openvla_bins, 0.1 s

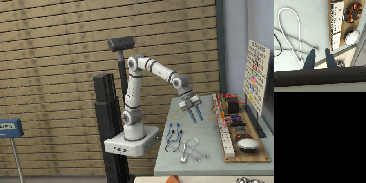R 324 151 1523, 39 90 -18, 84 -43 -35, 26. Base. Camera 1534, -12 -96 -25

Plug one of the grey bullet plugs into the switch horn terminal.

126 139 121 112 108 137 60 128 128 128
